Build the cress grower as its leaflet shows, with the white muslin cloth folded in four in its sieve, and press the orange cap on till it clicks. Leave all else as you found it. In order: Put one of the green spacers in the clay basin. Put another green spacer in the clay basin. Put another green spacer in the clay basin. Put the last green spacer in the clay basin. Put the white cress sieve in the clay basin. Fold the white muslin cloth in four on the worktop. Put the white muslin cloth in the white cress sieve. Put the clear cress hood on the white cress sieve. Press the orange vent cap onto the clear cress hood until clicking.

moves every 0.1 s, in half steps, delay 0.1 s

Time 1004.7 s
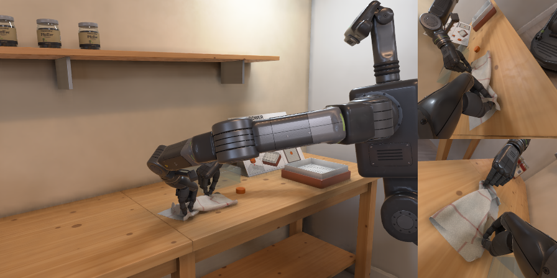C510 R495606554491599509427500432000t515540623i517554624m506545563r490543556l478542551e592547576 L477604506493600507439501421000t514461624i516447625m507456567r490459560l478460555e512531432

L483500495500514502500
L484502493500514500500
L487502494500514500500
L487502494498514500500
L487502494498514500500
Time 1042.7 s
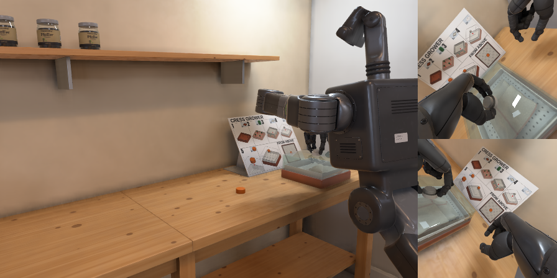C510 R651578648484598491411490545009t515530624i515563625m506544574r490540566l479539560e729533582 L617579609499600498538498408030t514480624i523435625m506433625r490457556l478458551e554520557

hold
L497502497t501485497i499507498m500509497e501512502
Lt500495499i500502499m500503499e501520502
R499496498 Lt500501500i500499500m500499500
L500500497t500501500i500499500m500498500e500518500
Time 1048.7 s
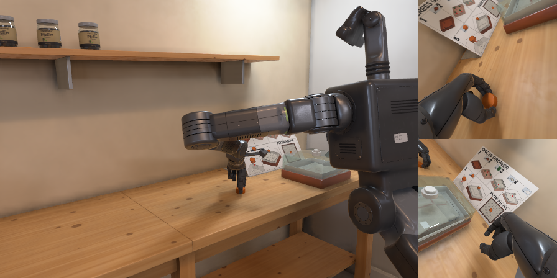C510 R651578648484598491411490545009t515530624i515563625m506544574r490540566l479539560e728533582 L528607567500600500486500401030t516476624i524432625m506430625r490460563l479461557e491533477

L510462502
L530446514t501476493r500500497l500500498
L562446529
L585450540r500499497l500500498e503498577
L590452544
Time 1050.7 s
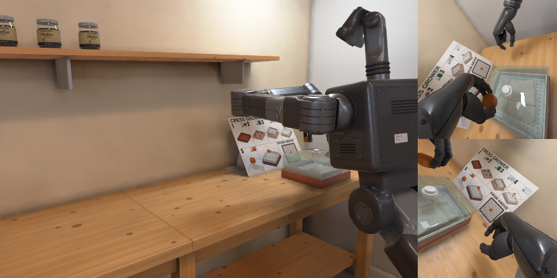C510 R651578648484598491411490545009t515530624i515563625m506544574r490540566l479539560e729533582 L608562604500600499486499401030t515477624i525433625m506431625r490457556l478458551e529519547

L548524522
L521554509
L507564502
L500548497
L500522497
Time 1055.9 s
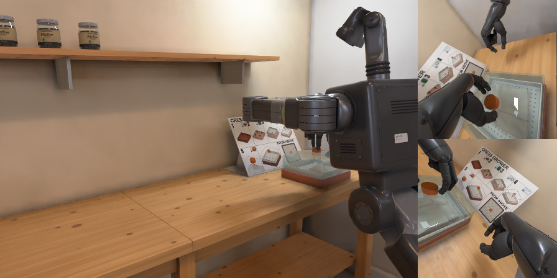C510 R651578648484598491411490545009t515530624i515563625m506544574r490540566l479539560e728533582 L617572609500600500486500401049t515485624i524422625m506422625r490459561l478460555e540525553

L441462456r500500502l500500502
L420472444r500500502
L415474441r500500502
L412474438l501500501e421486439
L415476438r500501501e424484433
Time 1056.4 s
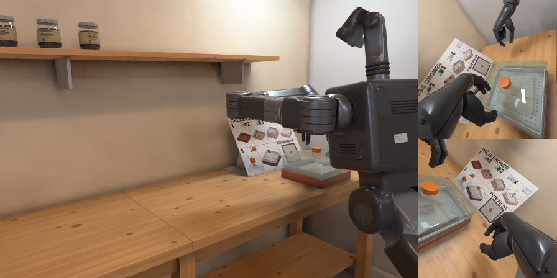C510 R651578648484598491411490545009t515530624i515563625m506544574r490540566l479539560e729533582 L600564597500600501486501401048t515485624i524421625m506422625r490459565l478460558e525520544

L415476438r500501501e426486426
L417478440l500501501
L427478449
L445484460
L470490478
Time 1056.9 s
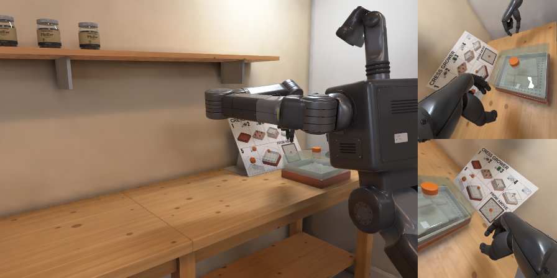C510 R651578648484598491411490545009t515530624i515563625m506544574r490540566l479539560e728533582 L580558584500600501486501401048t515485624i524421625m506422625r490460566l478461560e506518526

L489496491
hold
hold
hold
hold
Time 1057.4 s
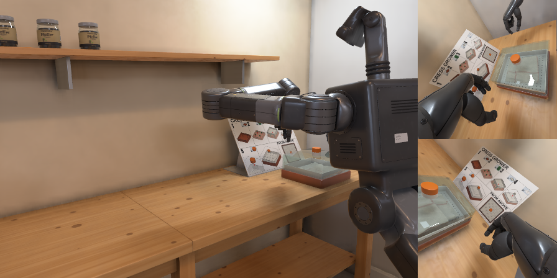C510 R651578648484598491411490545009t515530624i515563625m506544574r490540566l479539560e728533582 L578558582500600500486500401048t515484624i524421625m506422625r490460566l478461560e503517522

hold
hold
hold
hold
hold
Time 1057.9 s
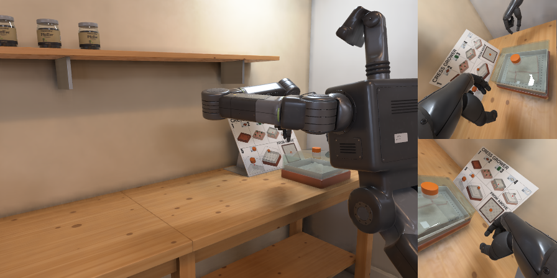C510 R651578648484598491411490545009t515530624i515563625m506544574r490540566l479539560e728533582 L578558582500600500486500401048t515484624i524421625m506422625r490460566l478461560e503517522

done
